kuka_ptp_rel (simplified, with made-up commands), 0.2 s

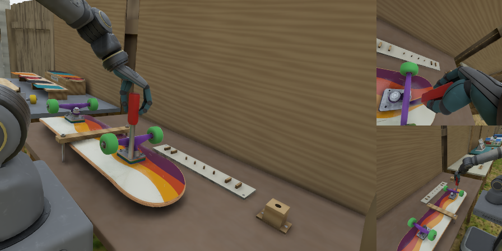R joints 15 -21 43 128 -23 53 76, 367 97 235, -1 0 -100, 79 -61 -1, 23, tips 13 20 105, 18 55 106, 3 57 105. Torso joints 585. Base. Camera 33 -398 377, 72 64 -28, 68 -72 14

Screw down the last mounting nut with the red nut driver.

PTP_REL {A1 6.98, A2 16.89, A3 13.18, A4 -10.08, A5 -8.14, A6 20.86, A7 30.45}
GRIP(8.3)
SET_thumb({thumb_x 0.1, thumb_y -1.0, thumb_z 1.0})
